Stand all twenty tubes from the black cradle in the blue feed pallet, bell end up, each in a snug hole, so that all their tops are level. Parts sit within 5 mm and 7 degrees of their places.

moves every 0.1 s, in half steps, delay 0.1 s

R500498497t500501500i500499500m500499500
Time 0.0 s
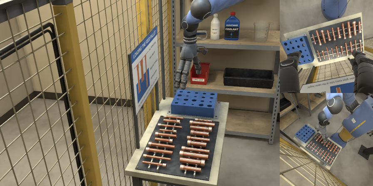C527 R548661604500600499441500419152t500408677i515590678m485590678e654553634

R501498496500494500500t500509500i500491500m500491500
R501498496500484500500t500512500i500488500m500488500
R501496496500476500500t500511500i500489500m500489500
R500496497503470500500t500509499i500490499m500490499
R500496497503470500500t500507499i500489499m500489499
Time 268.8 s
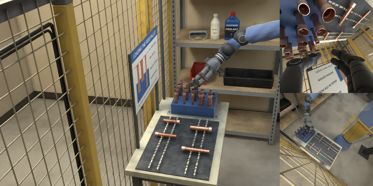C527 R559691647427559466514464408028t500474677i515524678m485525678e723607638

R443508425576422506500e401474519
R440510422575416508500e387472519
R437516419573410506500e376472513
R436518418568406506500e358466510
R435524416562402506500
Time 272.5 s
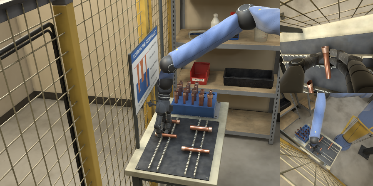C527 R510732596487595473545530584018t500479677i515518678m485521678e619598625

R500498497t500508497i500495498m500494498
Rt500517493i500490495m500487496
R500496497t500523490i500486493m500482494
R506486500i500485493
R513474502t500520491
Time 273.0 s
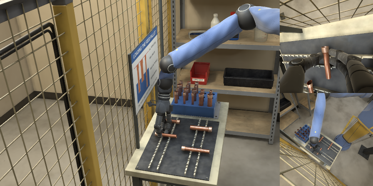C527 R510732596487595473545530584015t500481676i515516678m485519677e619598625

R520458504
R525448504499502499500m500485495
R532446511496516498500
R537448517492532497500
R550448528485552495500
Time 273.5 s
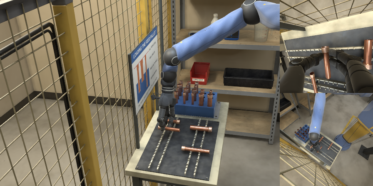C527 R516722598486595473549531581014t500481676i515516678m485519678e627593630

R559448535478572493500
R567450544469590490500e631520543
R569450546462598488500
R567454547458602487500
R566460546455600484500
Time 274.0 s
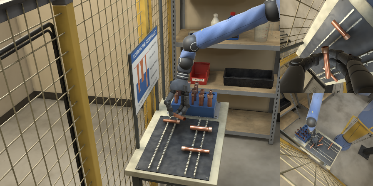C527 R531709609472590467590537523014t500481676i515516678m485519678e659595640

R561464547450596483500
R560466548446594482500e622528503
R559468547443590482500e612524498
R557468545439588480500e611524491
R556472544434586481500e604522489
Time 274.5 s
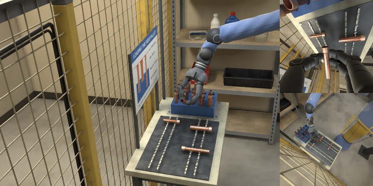C527 R547699622453579461574510433014t500481676i515516678m485519678e693603643

R553476544433582480500
R550476543430576480500
R549478545427572480500
R549478545425568479500
R547480543423564478500
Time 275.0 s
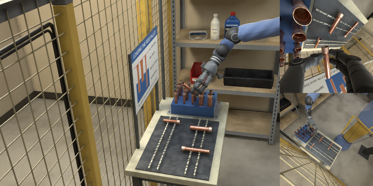C527 R560693634437564457508450414014t500481676i515516678m485519678e718608639

R545482540425560479500
R539484540423556481500
R538486539423552481500
R534488537422546482500
R532490538422540482500
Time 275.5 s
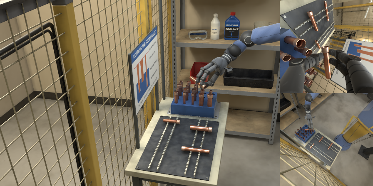C527 R571688646424547455460412475014t500481676i515516678m485519678e733610635

R529492538422538482500e519512491
R527494538422534482500
R524496535421532485500
R521502535421528485500
R515506535420524486500
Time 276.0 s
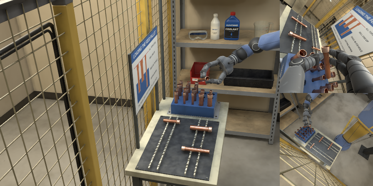C527 R578686657415528454450430551014t500481676i515516678m485519678e739614632

R510510534421520488500
R504518534421518491500
R497528535418516490500
R492540529427510494500
R489548518446506497500
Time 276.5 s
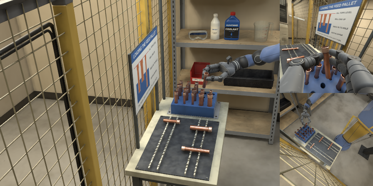C527 R581690668410507457456490589014t500481676i515516678m485519678e737629629

R490546507470504500500e471586477
R494536500487504501500e480566481
R499524496e486540488
Re489520497
hold
